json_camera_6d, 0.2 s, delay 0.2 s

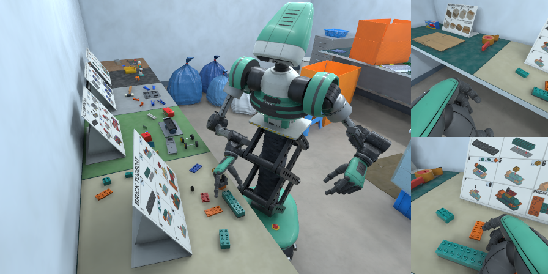R 94 213 1003, 26 96 -8, -90 21 -37, 72, tips 15 -12 123, 15 105 123, 7 43 74, -10 40 66, -21 39 60. L 430 172 881, -59 58 57, 30 -49 82, 33, tips 15 -14 124, 15 -79 125, 7 -44 74, -10 -41 66, -21 -39 59. Base. Camera 754, 0 -86 -51
{"right": {"position": [0.094, 0.213, 1.003], "rotation": [0.339, -0.164, -0.926, -0.905, 0.213, -0.369], "gripper": 0.072, "thumb": [0.015, -0.012, 0.123], "index": [0.015, 0.105, 0.123], "middle": [0.007, 0.043, 0.074], "ring": [-0.010, 0.040, 0.066], "little": [-0.021, 0.039, 0.060]}, "left": {"position": [0.430, 0.172, 0.881], "rotation": [-0.750, -0.652, -0.113, 0.304, -0.491, 0.816], "gripper": 0.033, "thumb": [0.015, -0.014, 0.124], "index": [0.015, -0.079, 0.125], "middle": [0.007, -0.044, 0.074], "ring": [-0.010, -0.041, 0.066], "little": [-0.021, -0.039, 0.059]}, "base": [0.000, 0.000, 0.000]}

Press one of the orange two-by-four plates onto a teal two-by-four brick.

{"right": {"position": [0.070, 0.195, 1.022], "rotation": [0.406, -0.119, -0.906, -0.868, 0.258, -0.423], "gripper": 0.047, "thumb": [0.015, 0.005, 0.123], "index": [0.015, 0.087, 0.121], "middle": [0.007, 0.043, 0.074], "ring": [-0.010, 0.040, 0.066], "little": [-0.021, 0.039, 0.060]}, "left": {"position": [0.430, 0.172, 0.881], "rotation": [-0.750, -0.652, -0.113, 0.304, -0.491, 0.816], "gripper": 0.033, "thumb": [0.015, -0.014, 0.124], "index": [0.015, -0.079, 0.125], "middle": [0.007, -0.044, 0.074], "ring": [-0.010, -0.041, 0.066], "little": [-0.022, -0.039, 0.060]}, "base": [0.000, 0.000, 0.000]}
